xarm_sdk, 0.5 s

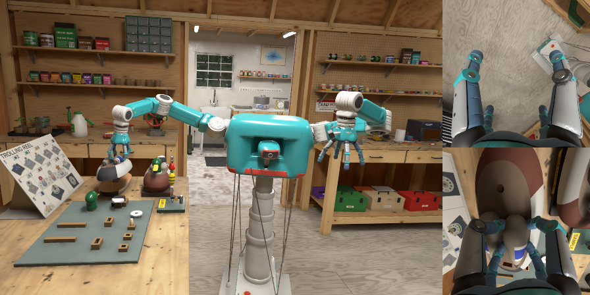R 315 -698 189, -1 -12 -99, 54 84 -11, 44, tips 0 -29 121, 28 0 121, 0 29 121, -30 0 122. L 507 248 302, 1 0 -100, 0 -100 0, 126, tips 0 73 123, 73 0 123, 0 -73 123, -73 0 123. Base. Camera 1556 -53 569, -97 -12 -23, -14 99 4
right.set_servo_cartesian([315.4, -697.9, 189.5, -173.7, 3.2, 147.5])
right.set_gripper_position(297)
right.move_thumb(0.0, -28.6, 121.4)
right.move_index(28.0, 0.0, 121.4)
right.move_middle(0.0, 28.9, 121.2)
right.move_ring(-29.7, 0.0, 121.9)
left.set_servo_cartesian([506.9, 247.9, 301.6, -180.0, -0.4, 0.0])
left.set_gripper_position(850)
left.move_thumb(0.0, 72.7, 123.1)
left.move_index(72.8, 0.0, 123.1)
left.move_middle(0.0, -72.8, 123.1)
left.move_ring(-72.8, 0.0, 123.1)
base.move(0.0, 0.0, 0.0)

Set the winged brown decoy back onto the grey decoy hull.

right.set_servo_cartesian([317.6, -697.1, 189.9, -173.5, 3.3, 147.5])
right.set_gripper_position(200)
right.move_thumb(0.0, 2.7, 102.9)
right.move_index(-14.2, -1.0, 92.0)
right.move_middle(0.0, -13.7, 91.5)
right.move_ring(13.9, -1.0, 91.1)
left.set_servo_cartesian([509.4, 248.5, 300.2, -180.0, -0.2, 0.0])
base.move(-19.6, 0.6, -0.5)
